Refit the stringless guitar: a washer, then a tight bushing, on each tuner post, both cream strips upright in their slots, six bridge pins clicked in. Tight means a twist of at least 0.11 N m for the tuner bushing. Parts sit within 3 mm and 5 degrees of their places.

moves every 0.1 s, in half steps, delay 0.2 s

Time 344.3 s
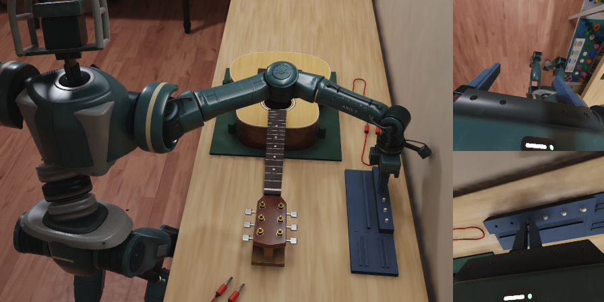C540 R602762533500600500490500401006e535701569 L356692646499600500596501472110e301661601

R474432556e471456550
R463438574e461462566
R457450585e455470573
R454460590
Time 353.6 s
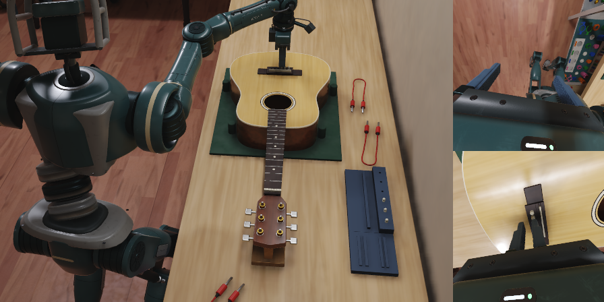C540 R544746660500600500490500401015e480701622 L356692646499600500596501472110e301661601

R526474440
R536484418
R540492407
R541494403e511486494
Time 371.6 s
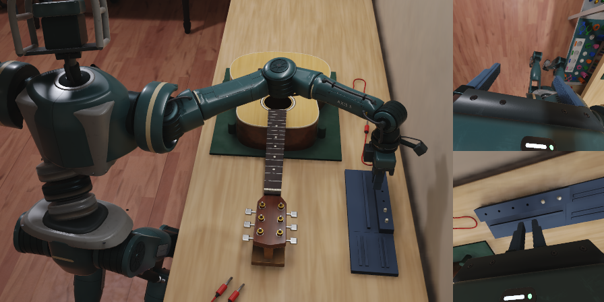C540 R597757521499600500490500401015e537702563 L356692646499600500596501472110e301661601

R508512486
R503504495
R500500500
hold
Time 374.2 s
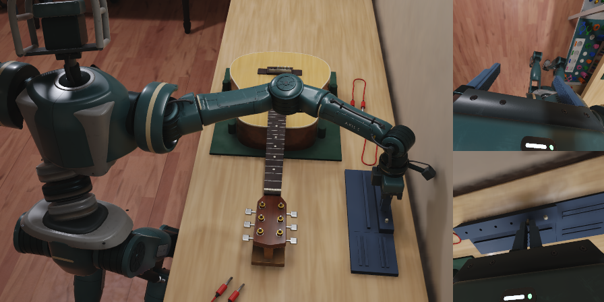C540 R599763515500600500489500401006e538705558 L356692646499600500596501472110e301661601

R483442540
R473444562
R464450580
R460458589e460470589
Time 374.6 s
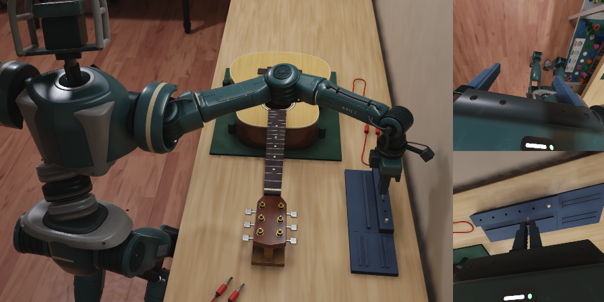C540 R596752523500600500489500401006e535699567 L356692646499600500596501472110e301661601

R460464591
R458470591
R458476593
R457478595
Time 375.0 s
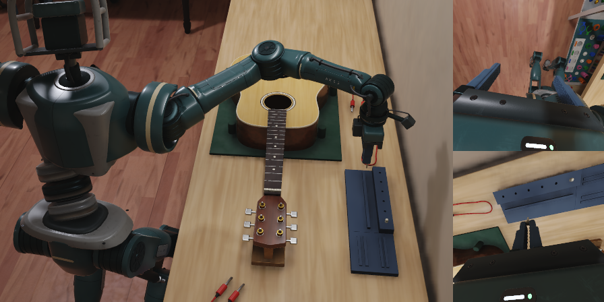C540 R587743543500600500490500401006e526694586 L356692646499600500596501472110e301661601

R457480595
R456482594e440490560
R458484593
R459484595
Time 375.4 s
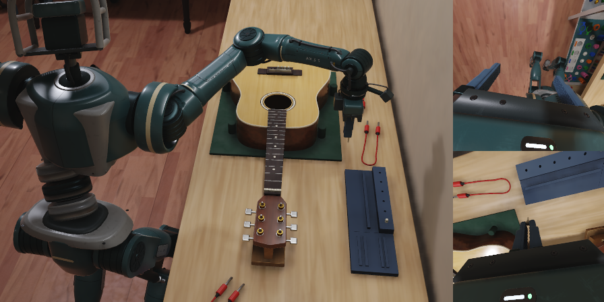C540 R578739564500600500489500401006e513693601 L356692646499600500596501472110e301661601

R457486595
R457488595
R459488595
R459490597
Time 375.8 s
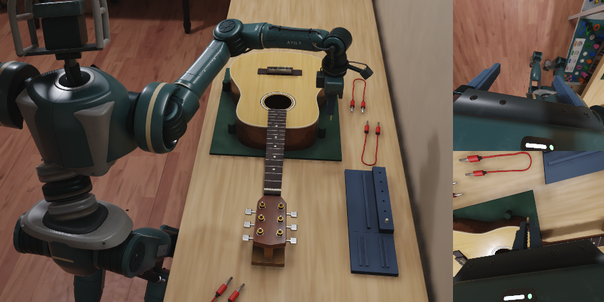C540 R568735585500600500489500401006e499694612 L356692646499600500596501472110e301661601

R457492597e440500527
R457494595
R457494595
R457496595
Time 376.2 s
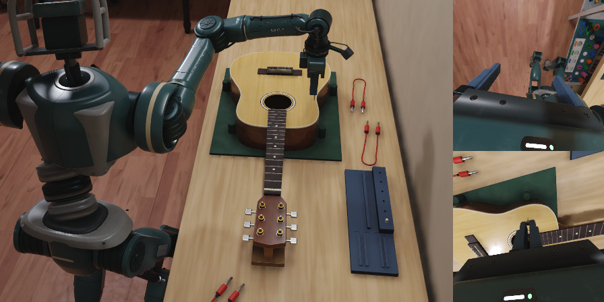C540 R559733606500600500489500401006e487695618 L356692646499600500596501472110e301661601

R457498597
R457500597
R457502595
R457504595e471502505
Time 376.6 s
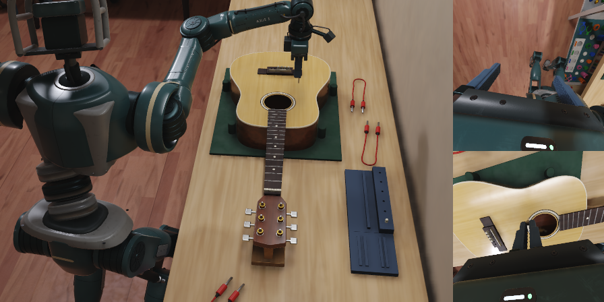C540 R550733627500600500489500401006e477697622 L356692646499600500596501472110e301661601

R459508595e478502504
R461512589e484506503
R464518580
R474520558
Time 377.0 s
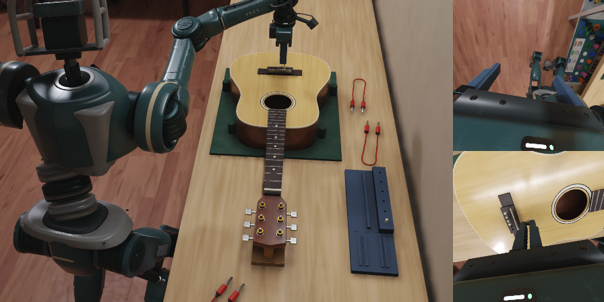C540 R541735648500600499489499401006e472698623 L356692646499600500596501472110e301661601

R484520535
R493512516
R499504504
hold
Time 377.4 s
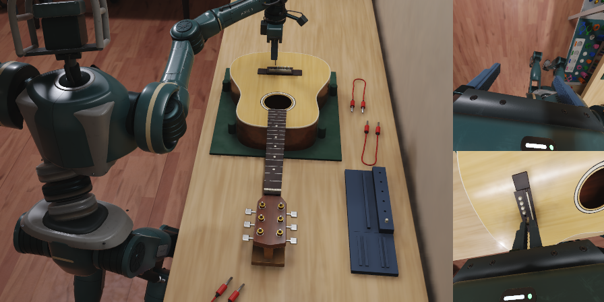C540 R537738657500600500489500401006e471700623 L356692646499600500596501472110e301661601

hold
R501508504
R501514508
R501516506
R500512502
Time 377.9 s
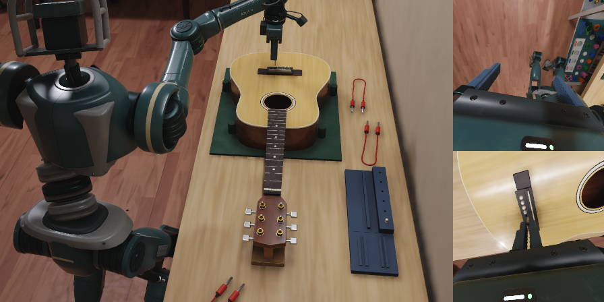C540 R537739657500600500490500401006e472701623 L356692646499600500596501472110e301661601

R500510500
R500508500
R500510500
R500510500
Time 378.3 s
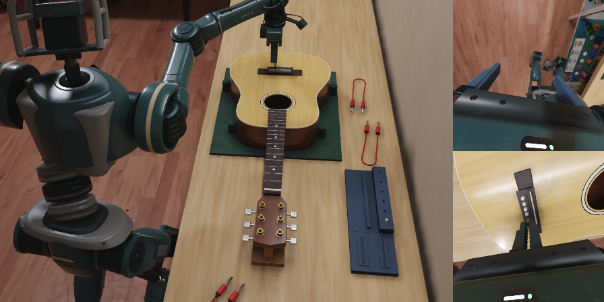C540 R537742658500600500489500401006e472703624 L356692646499600500596501472110e301661601

hold
hold
hold
R500506500
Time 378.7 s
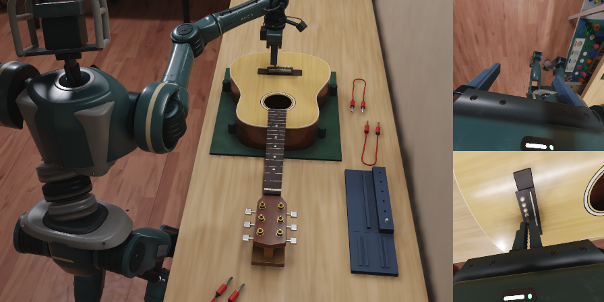C540 R537744658500600500489500401006e471703624 L356692646499600500596501472110e301661601

R500512500
R500516500
R502518500
R502518500
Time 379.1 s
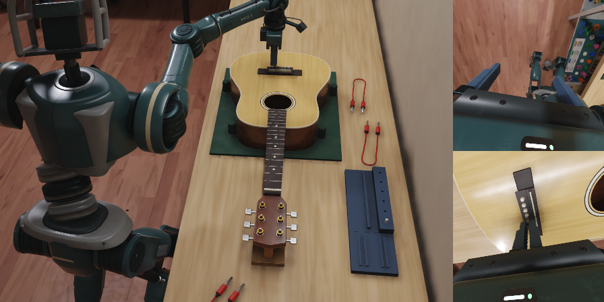C540 R537745658500600500489500401006e471704624 L356692646499600500596501472110e301661601

R500514500
R500514500
R502516500
hold
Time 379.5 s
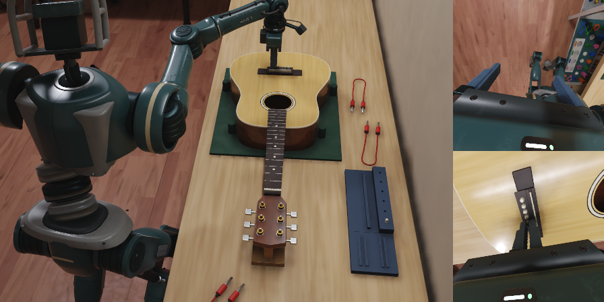C540 R537746658500600500489500401006e471705624 L356692646499600500596501472110e301661601

hold
hold
R500514500
R500512500
R500514500
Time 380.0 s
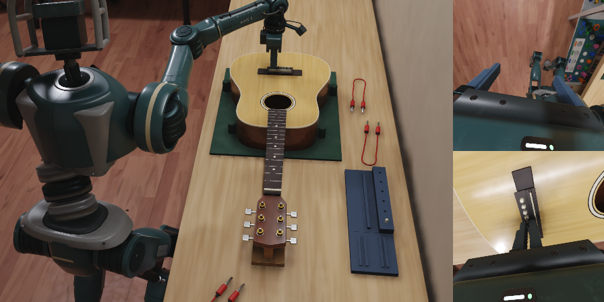C540 R537747658500600500490500401006e471705624 L356692646499600500596501472110e301661601

R500516500
hold
hold
R502508500
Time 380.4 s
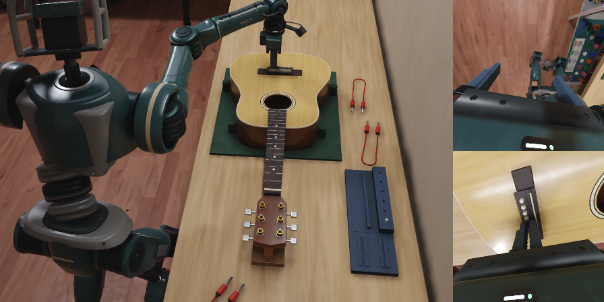C540 R537748658500600500489500401006e470706624 L356692646499600500596501472110e301661601

R500502500
R500498500
R500496500
R500494500
hold
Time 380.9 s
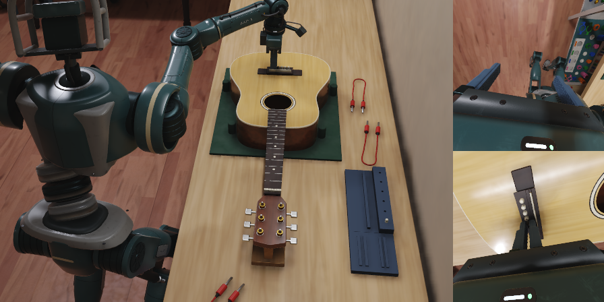C540 R537748658500600500489500401006e471706624 L356692646499600500596501472110e301661601

hold
R500496500500500500509
R500498500
R500496500
R500494500500500498509
R500490500
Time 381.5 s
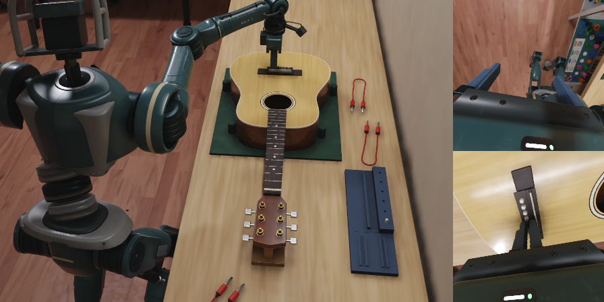C540 R537748658499600500489500401007e471706624 L356692646499600500596501472110e301661601

R500490500502500500509
R500490500502500500509
R500494500500500500510
R500498500498500500508
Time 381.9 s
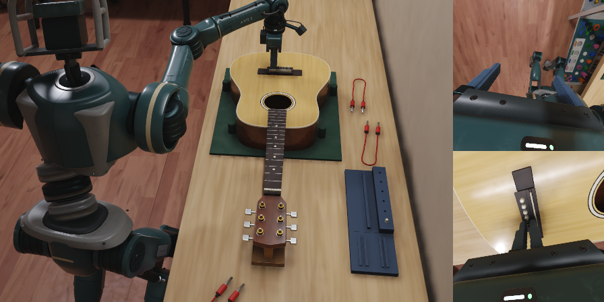C540 R537746658500600501489501401007e471705624 L356692646499600500596501472110e301661601

R500498500
R500494500
R500490500
Re500488498
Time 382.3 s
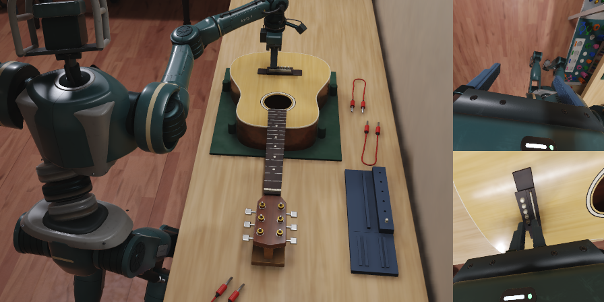C540 R537745658500600500489500401015e471705624 L356692646499600500596501472110e301661601

R500498500
hold
hold
R504502511
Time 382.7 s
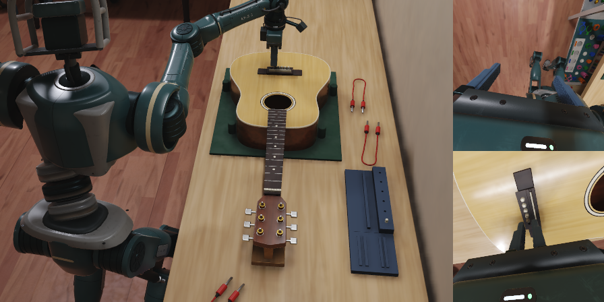C540 R537744658500600500489500401015e471703624 L356692646499600500596501472110e301661601

R510502521
R509506517
R503510506
R500512500
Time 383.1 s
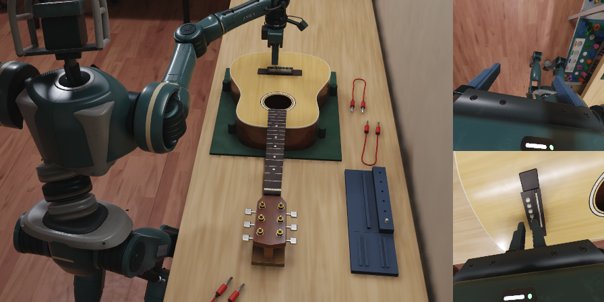C540 R538745661500600500489499401015e475703623 L356692646499600500596501472110e301661601

R500510500
R500510500
R500512500
hold
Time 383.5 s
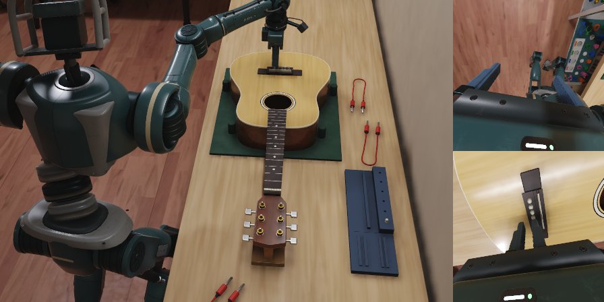C540 R538746661500600500489500401015e474704624 L356692646499600500596501472110e301661601

hold
R500498500
R503484495
R513470471
R523468439
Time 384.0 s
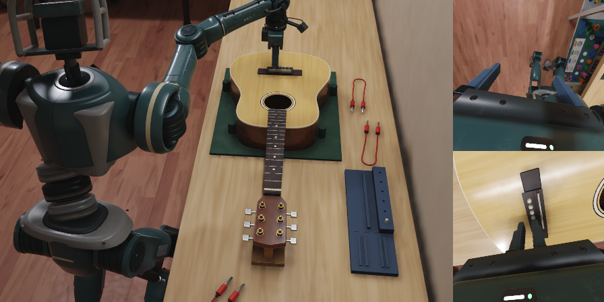C540 R539745661500600499489499401015e474704624 L356692646499600500596501472110e301661601

R533478415
R537486404e504488497
R540494399e511488496
R540498397
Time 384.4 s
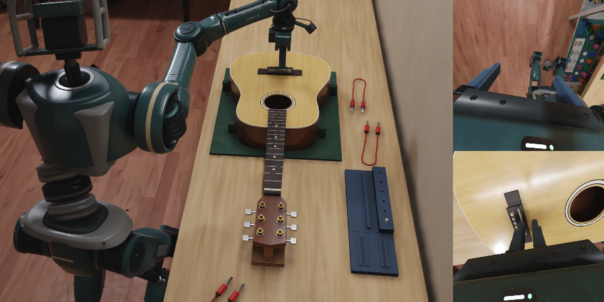C540 R545740644500600500489500401015e474701623 L356692646499600500596501472110e301661601

R542502397
R540502399
R540504397
R540506397e544492486
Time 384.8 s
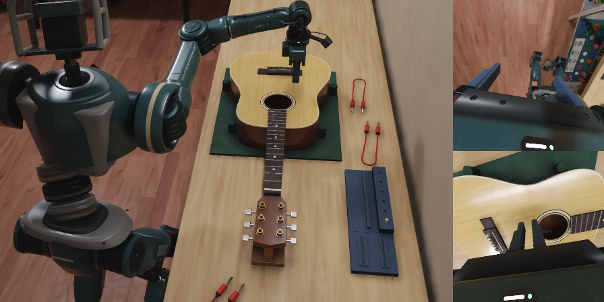C540 R554740621500600500489500401015e480700622 L356692646499600500596501472110e301661601

R540508397e550492483
R540508399e555492478
R542508397
R540510399
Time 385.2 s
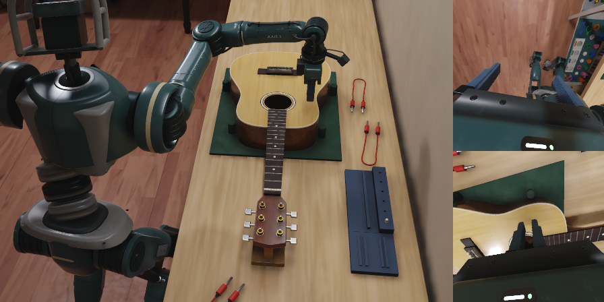C540 R562742598500600500489500401015e491699618 L356692646499600500596501472110e301661601

R540512399
R540512399
R540512399
R540512397
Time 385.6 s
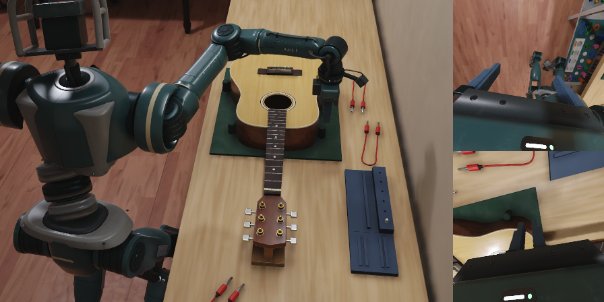C540 R571744576500600500489500401015e505698610 L356692646499600500596501472110e301661601

R540514397e564494441
R540516399
R540516399
R540518399
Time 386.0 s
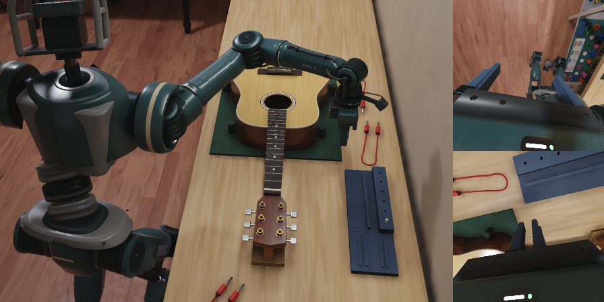C540 R580747553500600500490500401015e519698597 L356692646499600500596501472110e301661601

R540518399
R540520399
R539522401
R539526401
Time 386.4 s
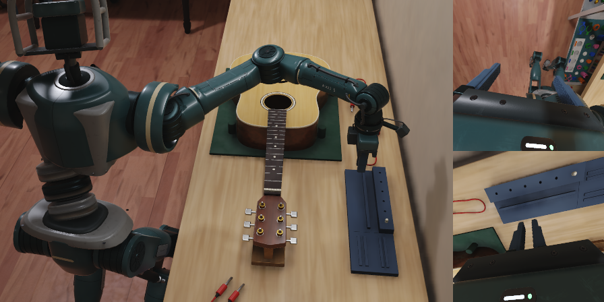C540 R589751531500600500489500401015e531700579 L356692646499600500596501472110e301661601

R537530406
R533530417
R526528440
R515524463
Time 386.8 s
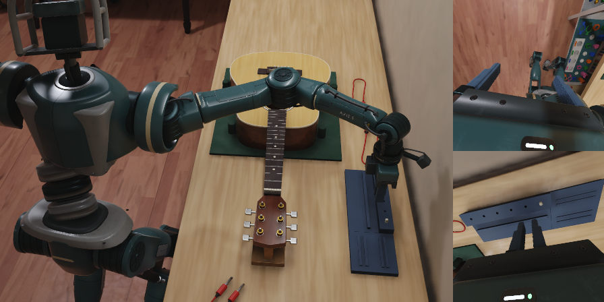C540 R596758511499600500490500401015e538705558 L356692646499600500596501472110e301661601

R507514484
hold
hold
hold
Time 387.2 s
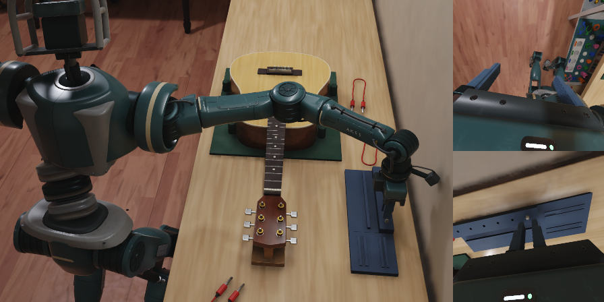C540 R598761506500600500489500401015e539707551 L356692646499600500596501472110e301661601

R502512500
R502526500
R500526500e502502498
R500520500e502500498
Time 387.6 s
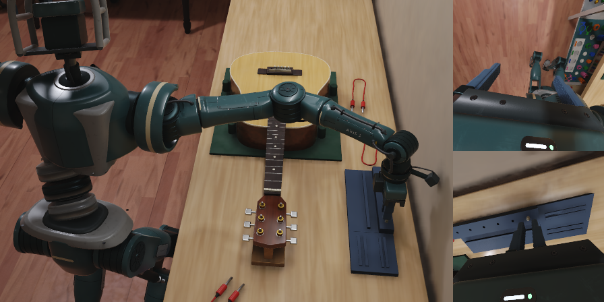C540 R599764506500600500489500401015e539708551 L356692646499600500596501472110e301661601

R500512502
R500508498
R498506500
hold
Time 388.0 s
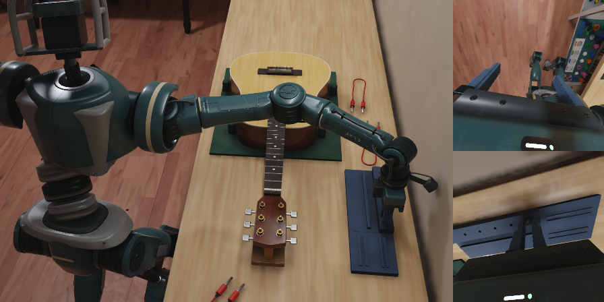C540 R599767506500600500489500401015e539708551 L356692646499600500596501472110e301661601

hold
hold
R500500500500500500485
hold
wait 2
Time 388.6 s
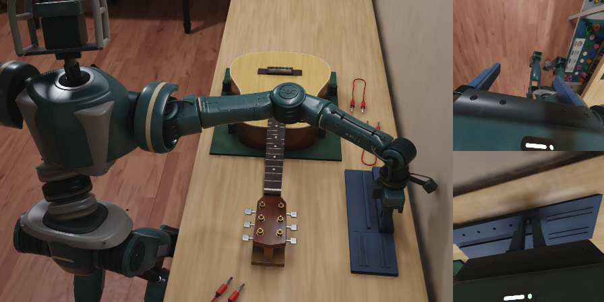C540 R598767506500600500489500401010e539708552 L356692646499600500596501472110e301661601

hold
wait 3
R500490500
R500478500
R500468500
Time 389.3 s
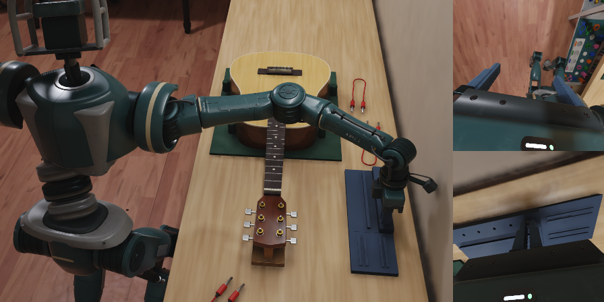C540 R598767506500600500489500401006e539708552 L356692646499600500596501472110e301661601

R499460504
R491454526
R479450551
R469452573
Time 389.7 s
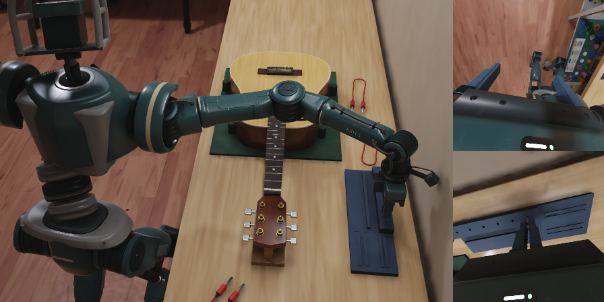C540 R598759507500600500489500401006e538705555 L356692646499600500596501472110e301661601

R461458587e473470595
R459464595e465472596
R457470597
R457474597
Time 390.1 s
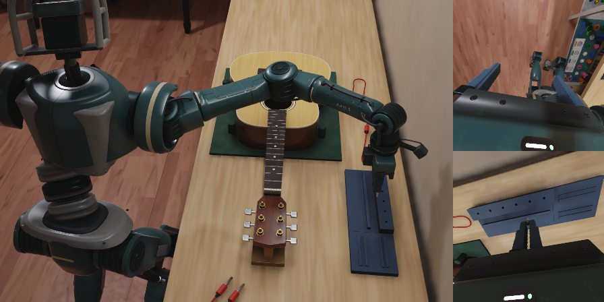C540 R591749523501600500489500401006e532699575 L356692646499600500596501472110e301661601

R457476599
R455478600
R455482600
R457482599e441494564
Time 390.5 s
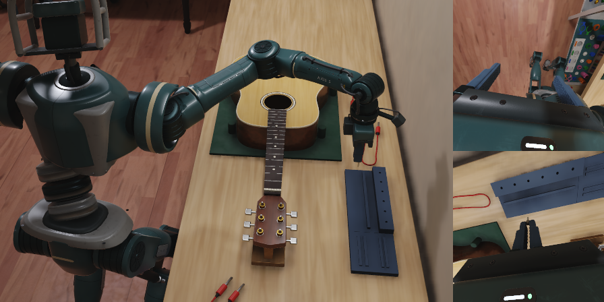C540 R582744545501600500489500401006e521697594 L356692646499600500596501472110e301661601

R457484599e436492559
R456484602
R455486600
R457486599
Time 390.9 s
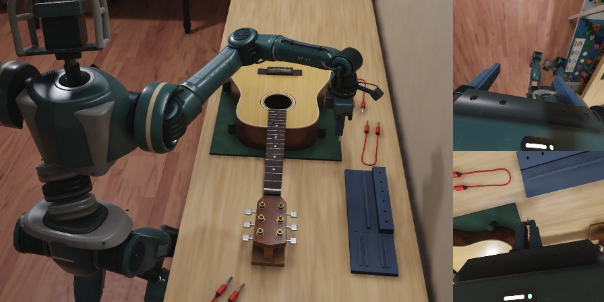C540 R572740567500600500489500401006e507697608 L356692646499600500596501472110e301661601

R457488599e436496536
R456488602e430480529
R456488602e431482525
R457490599e439496521
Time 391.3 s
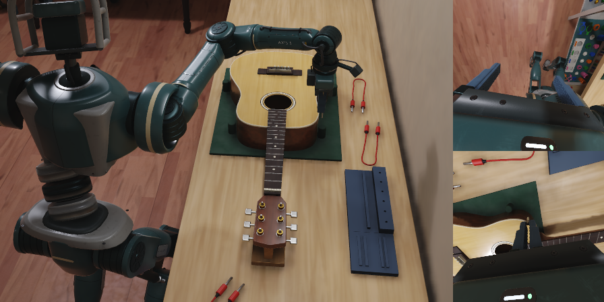C540 R563737589500600499489499401006e492696617 L356692646499600500596501472110e301661601

R457494599e444504518
R456494602
R456494602
R458496601
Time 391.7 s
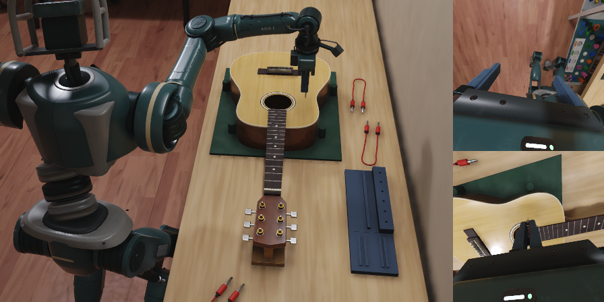C540 R553735611500600499489499401006e479696621 L356692646499600500596501472110e301661601

R458498601
R458502601
R455506600
R458510593e484500503
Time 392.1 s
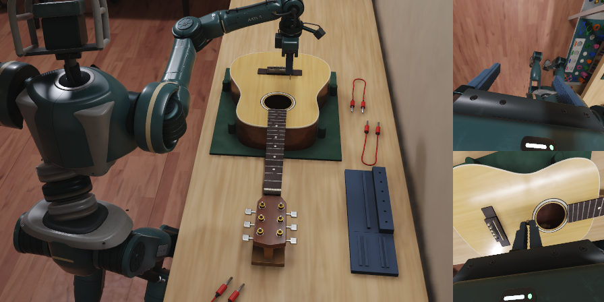C540 R544734634500600499489499401006e471698623 L356692646499600500596501472110e301661601

R463514586
R473516564
R483520540
R493512518
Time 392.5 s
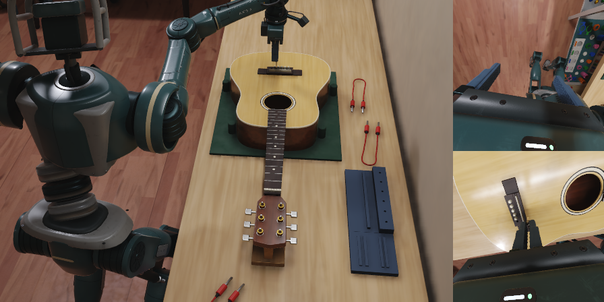C540 R535736654500600499489499401006e469700624 L356692646499600500596501472110e301661601

R499504504
hold
hold
R501508504
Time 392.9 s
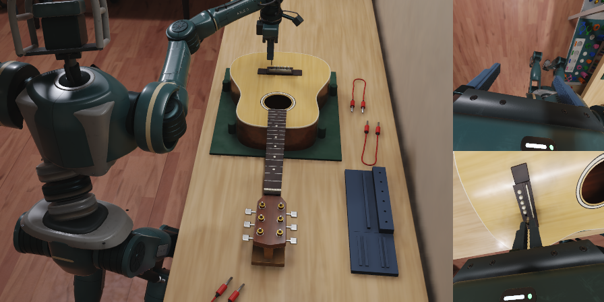C540 R534738657500600500489500401006e469701624 L356692646499600500596501472110e301661601

R501514508
R501516506
R500512502
R500510500
R500508500
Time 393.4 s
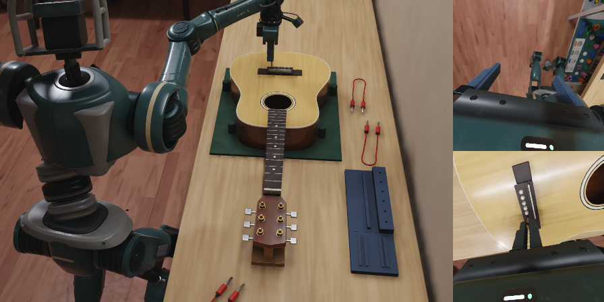C540 R534741658500600500489500401006e469702624 L356692646499600500596501472110e301661601

R500510500
R500510500
hold
hold
